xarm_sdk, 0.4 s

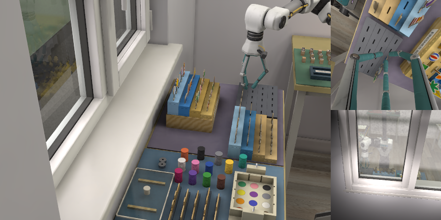R 604 -137 86, 0 1 -100, 100 10 0, 22, tips 0 -17 199, 15 9 199, -15 9 200. Base. Camera 453 1395 937, 26 -80 -54, -95 -31 0
arm.set_servo_cartesian([604.0, -136.8, 86.3, 179.7, -0.7, 95.6])
arm.set_gripper_position(106)
arm.move_thumb(0.0, -17.4, 199.4)
arm.move_index(14.8, 8.6, 199.3)
arm.move_middle(-15.0, 8.6, 199.7)
base.move(0.0, 0.0, 0.0)

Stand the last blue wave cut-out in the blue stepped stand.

arm.set_servo_cartesian([634.9, -177.9, 33.1, 179.8, 0.2, 95.7])
arm.move_thumb(0.0, -17.3, 199.5)
arm.move_index(14.8, 8.4, 199.6)
arm.move_middle(-15.2, 8.8, 199.8)
